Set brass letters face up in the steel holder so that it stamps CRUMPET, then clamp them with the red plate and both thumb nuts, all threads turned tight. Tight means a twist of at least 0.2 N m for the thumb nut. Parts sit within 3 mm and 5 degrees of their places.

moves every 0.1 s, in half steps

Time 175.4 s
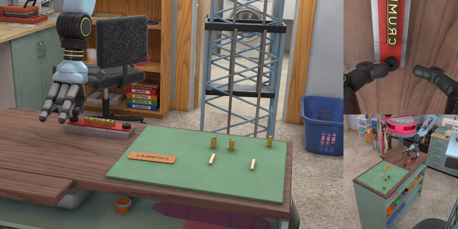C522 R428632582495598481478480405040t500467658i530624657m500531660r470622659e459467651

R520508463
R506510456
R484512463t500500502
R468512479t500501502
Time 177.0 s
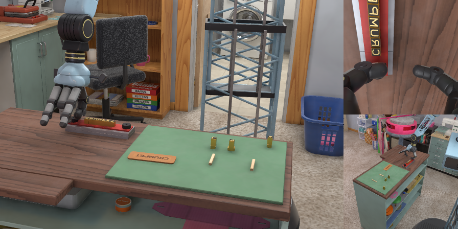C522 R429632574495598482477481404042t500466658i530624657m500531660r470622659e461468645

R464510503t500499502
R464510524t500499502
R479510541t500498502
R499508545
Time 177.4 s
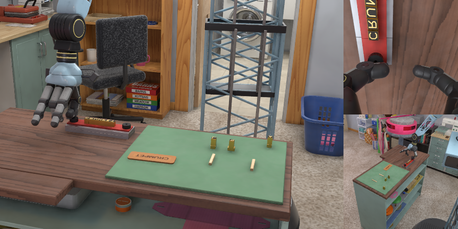C522 R423632577496598481477481405038t500469657i530624657m500531660r470622659e459471651

R519508537t500496503
R530508523t500495503
R538508501
R536508479t500494503
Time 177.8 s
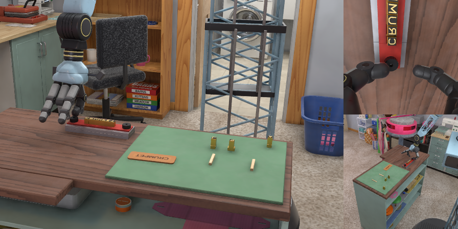C522 R427632582495598481478480405039t500468658i530624657m500531660r470622659e459467650

R523508462
R506506456
R495502465
R491496482498500499500t500500502
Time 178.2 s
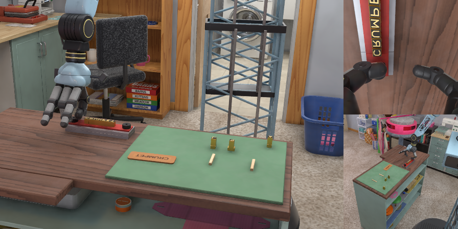C522 R430632575496598481477481405043t500464659i530624657m500531660r470622659e461468645

R493492514500494500500t500501501
R496492545503484499500t500503499
R497494558506474499500t500503498
R496498555507464500500t500503498
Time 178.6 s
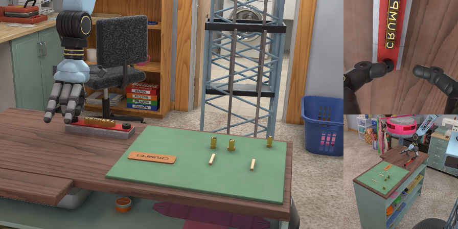C522 R428630582498599483489483402041t500466659i530624657m500531660r470622659e458467652

R498502532512446501500e485524540
R500504507516430501500e492538519
R498504499518434502500
R499502497512450503500
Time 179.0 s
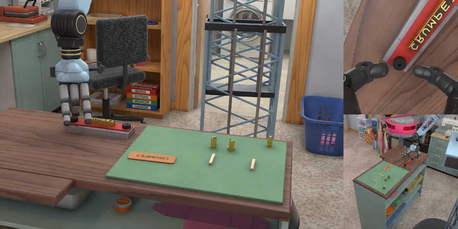C522 R428631586502600494534494406040t500467658i530624657m500531660r470622659e457472656

R501500498508474503500
hold
hold
hold
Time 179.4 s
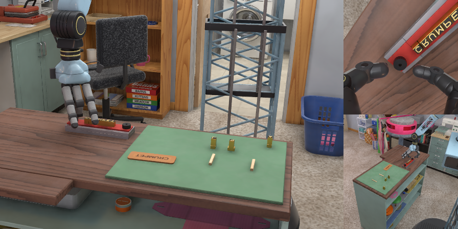C522 R428631586501600498545497411040t500467658i530624657m500531660r470622659e457472655

R500514500t500504500m500497500r500502498
R497526501t500505500m500495500
R500526500m500495500
R500516500t500504500m500495500r500503497
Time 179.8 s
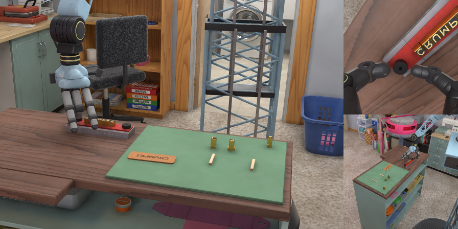C522 R428635586502600498544497410032t500471658i530624657m500526660r470621660e457476654

Rm500495500
R500502500t500503500m500495500
Rt500503499m500495500
Rt500504499m500495500
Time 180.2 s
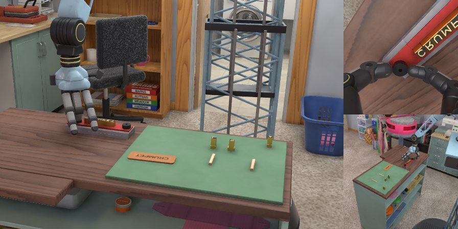C522 R428636586501600498544497410023t500475658i530624657m500521660r470621660e458477654

Rt500504500m500501500
Rt500501499m500496498
Rt500505496i500494505m500488494r500500499
Rt500510494i500493506m500480490r500496503
R502500501500506500500t500511494i500492506m500480489r500494505
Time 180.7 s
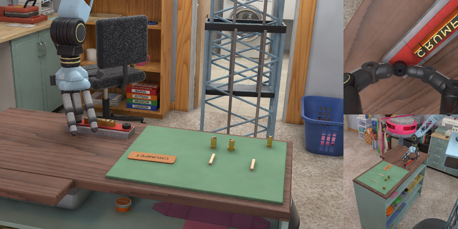C522 R428636586501600498544497410019t500476657i530619662m500518659r470615665e458477653

R501500503500510500500t500512494i500492506m500480489r500495504
R501498503500516500500i500492506r500496503
R501498503500522500500i500492505r500496502e500496500
R502500501500526500500i500492505m500479489r500497502
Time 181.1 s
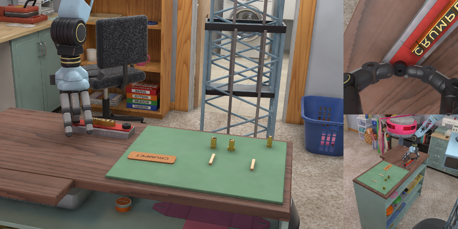C522 R428636586501600497531497405018t500477657i530609669m500519659r470609670e458476653

R502498501500528500500i500492505r500498501
R502500501500528500500i500492505r500495503
R502500501500528500500i500492504
R502500501500528500500
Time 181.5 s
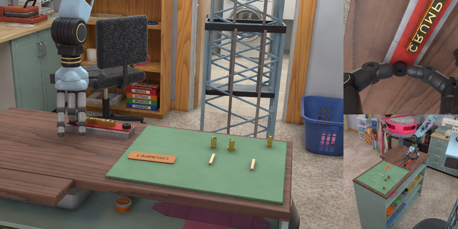C522 R428636586500600497511497401018t500477657i530599674m500519660r470605672e459475650

R502500501500528500500i500495502r500496502
R502500501500528500500
R502500501500528500500
R502500501500526500500i500498501r500497501
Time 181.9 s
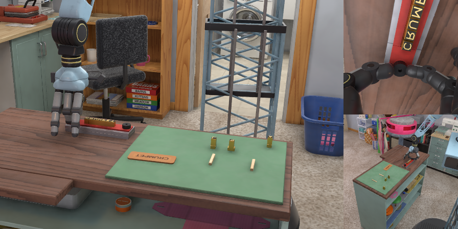C522 R428636586500600497491497400019t500477657i530596676m500519660r470601674e460473648

R502500501500522500500
R502500501500516500500r500497501
R502500501500512500500r500496502
hold
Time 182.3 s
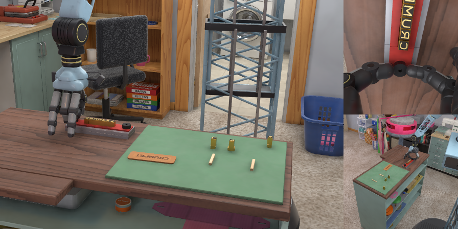C522 R428636586500600497481497402019t500477657i530595676m500519660r470597675e460472646

hold
R502498501t500509496m500484492
Rt500503499m500494498r500501500
Rt500499500m500499500r500501499
Rm500500499
Rt500499499m500500499
Rm500500499
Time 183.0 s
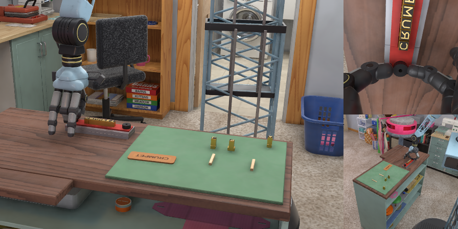C522 R428636586500600497480497402023t500475657i530595676m500521660r470596676e460472646

R500498500t500497500m500502500
R500494500t500493500i500510495m500507499r500510495
R500478500t500490501i500517491m500512499r500519489e496484509
R501458498t500489502i500517490m500512500r500520488
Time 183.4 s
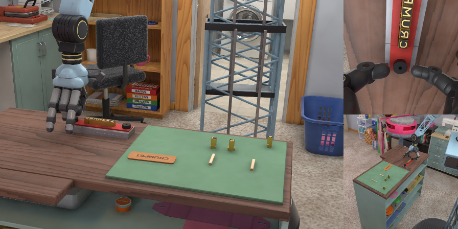C522 R428633586499600497480497402039t500468657i530607670m500530659r470609668e460470647

R506430499t500493501i500516489m500507500r500517488
R511412498i500514490m500503501r500511492
R512402496t500499500i500511492
R515408496r500503497e509422516
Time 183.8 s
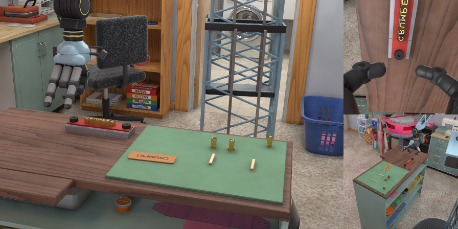C522 R430614585499600496480496402049t500463658i530624658m500535660r470623658e461453648

R514426497i500502498e508440513
R511450498r500501499e505460513
R506474499i500502498e503480507
Ri500503497r500501499e499496504
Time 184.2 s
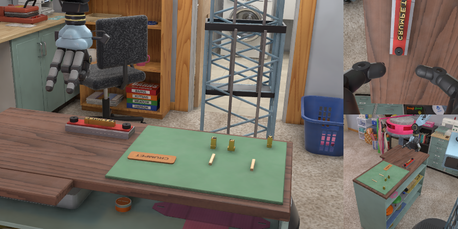C522 R432605585499600497480497402049t500463658i530622659m500535660r470624657e463443650

hold
hold
hold
hold
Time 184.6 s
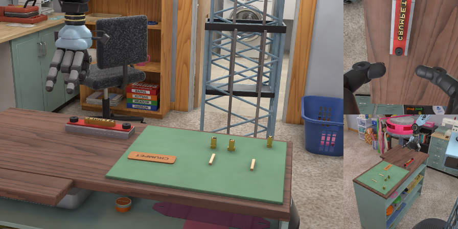C522 R432605585499600497480497402049t500463658i530622659m500535660r470625657e463444650

Ri500504496
hold
hold
hold
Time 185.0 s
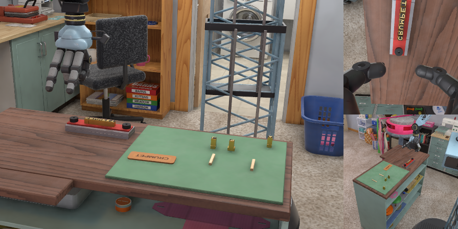C522 R432605585499600497480497402049t500463658i530622659m500535660r470625657e463444650

done
